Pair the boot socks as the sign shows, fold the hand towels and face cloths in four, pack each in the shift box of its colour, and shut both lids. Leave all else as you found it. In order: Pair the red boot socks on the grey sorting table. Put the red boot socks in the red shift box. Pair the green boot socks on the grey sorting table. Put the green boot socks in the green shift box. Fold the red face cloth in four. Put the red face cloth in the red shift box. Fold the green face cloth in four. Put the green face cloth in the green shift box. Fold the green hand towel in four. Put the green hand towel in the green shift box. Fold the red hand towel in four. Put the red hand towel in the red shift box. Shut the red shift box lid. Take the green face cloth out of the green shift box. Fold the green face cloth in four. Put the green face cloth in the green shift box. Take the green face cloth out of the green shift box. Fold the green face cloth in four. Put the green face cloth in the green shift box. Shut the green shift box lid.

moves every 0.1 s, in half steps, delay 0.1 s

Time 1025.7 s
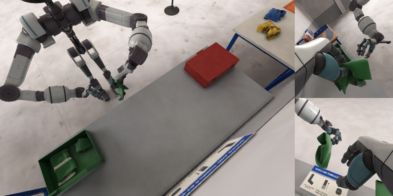C565 R387740372589517457516402493045t521525654i530590655m506591655e244698361 L438695372485599492588517544004t524440650i530415654m505417653e469676491

R510498499500498498500t500504500i500499500m500498500
R522496499i500496500m500495500
R537494497498498498500t501509499m500498500e535502493
R545494498498498498500t500502500i500499500m500499500e543502492
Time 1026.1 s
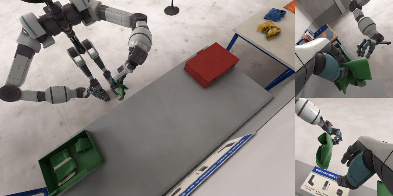C565 R392740372589516458514401493037t522530653i530587655m506587655e248699360 L438695372485599492588517544004t524440650i530415654m505417653e469675491

R549494498499496496500t500501500i500499500m500499500e543504492
R547494498t499498500e541506493
R547492496498498498500
R547490498498496498500
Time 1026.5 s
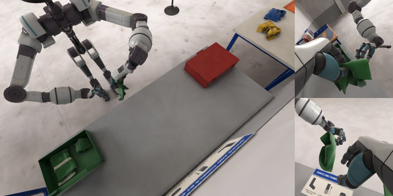C565 R402738371591513460512401495036t521530653i530587654m506587655e257700359 L438695372485599492588517544004t524440650i530415654m505417653e469675491

R545494498498496498500
R545492498499496496500
R543494498e541502497
R536494499500498498500e537498497
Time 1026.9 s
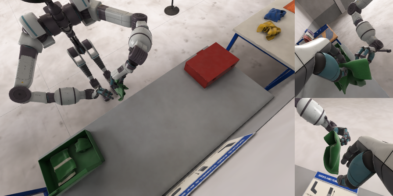C565 R413736371592511463510401496036t521530653i530586654m506586655e266701358 L438695372485599492588517544004t524440650i530415654m505417653e469675491

R528494500
R518498498
R508498499
hold
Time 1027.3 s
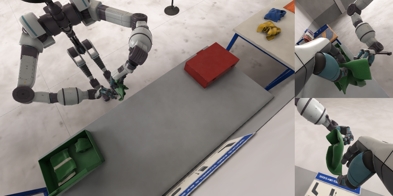C565 R416736371592510463509401496036t521530653i530586654m506586655e270701358 L438695372485599492588517544004t524440650i530415654m505417653e469675491

hold
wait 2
R503502496498496500500t500503500i500497500m500497500
R505502491498490498500i500498500m500499500
R506502485500486498500t501512498i500492499m500496499
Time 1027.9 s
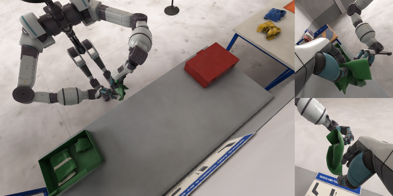C565 R417736370593510465509400497033t521531653i530585655m506585655e270701358 L438695372485599492588517544004t524440650i530415654m505417653e469675491

R509504481500486500500t500501500i500498500m500498500
R509504481500484500500t500505499i500496499m500497499
R509504481500484498500t501511497i500492498m500495499
R511502481498484498500t500497500i500501500m500499500
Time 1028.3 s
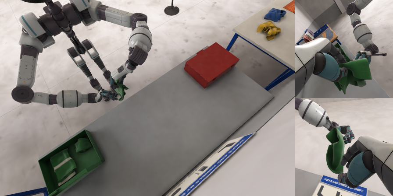C565 R419737367597509476509400498024t522537652i530580654m506582654e271699358 L438695372485599492588517544004t524440650i530415654m505417653e469675491

R513500481498486500500t500495501i500503501m500501501e517484496
R518498484500490500500e521486497
R524498489
R527500493
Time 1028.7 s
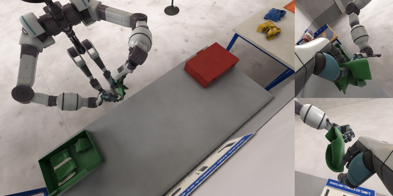C565 R423737364598508485508400499026t522535653i530582654m506582655e275697357 L438695372485599492588517544004t524440650i530415654m505417653e469675491

R529498498500500500500
R524500499
R522498501
R516498500500498500500
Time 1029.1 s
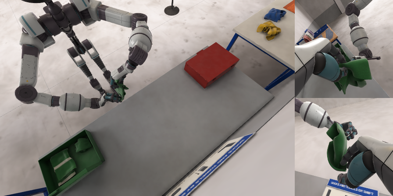C565 R428736363599508485508400499027t522535653i530582654m506582655e280698357 L438695372485599492588517544004t524440650i530415654m505417653e469675491

R512498500
hold
hold
hold
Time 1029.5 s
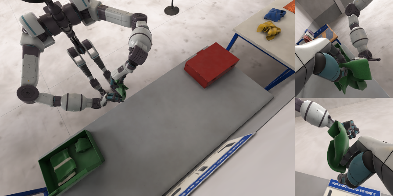C565 R430736363599508486508400499027t522535653i530582654m506582655e281698357 L438695372485599492588517544004t524440650i530415654m505417653e469675491

hold
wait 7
R500498500500500498500 L500494500
R502492500499500494500 L500490500
R504488501498500488500 L500484500
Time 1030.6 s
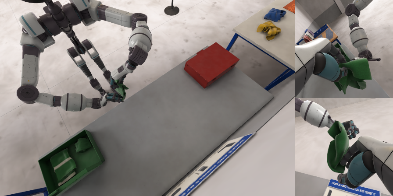C565 R430736363599507486507400499027t522535653i530582654m506582655e281698358 L438694372485599492588517544004t524440650i530415654m505417653e469675490

R504486501498502486500 L500482500
R504486501498502484500e522512505 L500478500
R504482499498500484500 L500478500
R506482501498500484500 L500478500
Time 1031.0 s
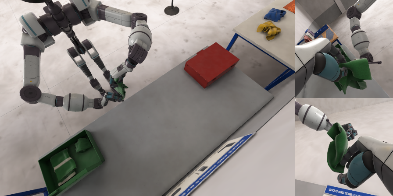C565 R431731363599494485494400501027t522535653i530582654m506582655e285701359 L438689372485599492588517544004t524440650i530415654m505417653e469673490

R504486501498500484500 L500480500
R504486501496500483500 L498480500
R504484499498502484500 L500480500
R506486501498502486500 L500482498502500502500e499484496
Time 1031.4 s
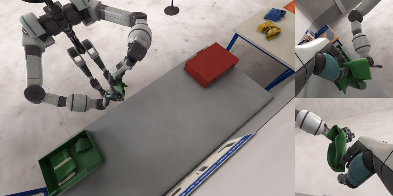C565 R431728363598484486484401503027t522535653i530582654m506582655e289705360 L438685372485599492588517544004t524440650i530415654m505417653e468671489

R504488501498500488500 L500484500
R502490500499500490500 L500488500500500500500
R502494500499500494500 L500492500
R502498500499500496500
